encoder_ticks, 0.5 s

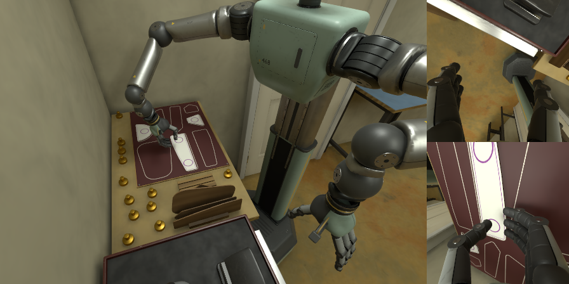R joints 75 53 -111 85 -72 12 138, 379 -363 915, -40 12 -91, 86 -28 -42, 20, tips 0 -20 145, 23 18 147, 0 18 146, -23 18 147. L joints 128 75 -136 128 -78 2 -131, 379 381 1116, -1 0 -100, 0 -100 0, 126, tips 0 76 145, 23 -74 147, 0 -74 147, -23 -74 147. Torso joints 921. Base. Camera 758 417 1676, -47 -57 -67, -78 63 2
2896,2657,780,3017,1231,2187,3624,20,0,-20,145,23,18,147,0,18,146,-23,18,147,3503,2900,505,3502,1164,2074,562,126,0,76,145,23,-74,147,0,-74,147,-23,-74,147,921,0,0,2048

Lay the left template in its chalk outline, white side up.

2899,2686,788,3078,1247,2140,3653,36,0,-29,145,23,27,147,0,27,146,-23,27,147,3504,2901,505,3503,1164,2073,562,126,0,76,145,23,-74,147,0,-74,147,-23,-74,147,921,0,0,2048
